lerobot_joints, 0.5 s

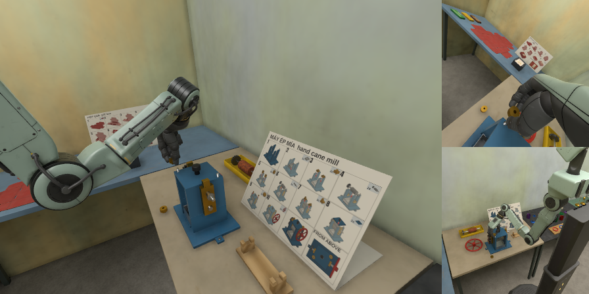R joints -9 10 107 40 -107 -70, 477 190 234, 1 1 -100, -7 100 1, 20, tips 19 36 148, 31 75 150, 8 76 149, -13 52 68. Torso joints 825. Base. Camera 261 -510 553, 47 79 -38, 83 -54 -10
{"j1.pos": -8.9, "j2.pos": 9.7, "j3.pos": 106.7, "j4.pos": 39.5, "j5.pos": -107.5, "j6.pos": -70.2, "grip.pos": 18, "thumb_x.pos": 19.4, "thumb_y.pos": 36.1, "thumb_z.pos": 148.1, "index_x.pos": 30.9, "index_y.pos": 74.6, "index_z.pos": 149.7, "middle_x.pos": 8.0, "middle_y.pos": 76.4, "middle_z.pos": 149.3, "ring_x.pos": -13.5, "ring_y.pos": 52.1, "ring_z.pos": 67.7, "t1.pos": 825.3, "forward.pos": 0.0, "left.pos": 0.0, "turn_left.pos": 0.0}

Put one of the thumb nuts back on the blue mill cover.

{"j1.pos": -7.5, "j2.pos": 11.6, "j3.pos": 102.8, "j4.pos": 39.9, "j5.pos": -110.2, "j6.pos": -76.0, "grip.pos": 5, "thumb_x.pos": 21.3, "thumb_y.pos": 51.0, "thumb_z.pos": 144.1, "index_x.pos": 29.7, "index_y.pos": 67.2, "index_z.pos": 147.6, "middle_x.pos": 7.4, "middle_y.pos": 69.9, "middle_z.pos": 146.7, "ring_x.pos": -13.5, "ring_y.pos": 52.2, "ring_z.pos": 67.8, "t1.pos": 825.4, "forward.pos": -0.1, "left.pos": 0.0, "turn_left.pos": 0.0}
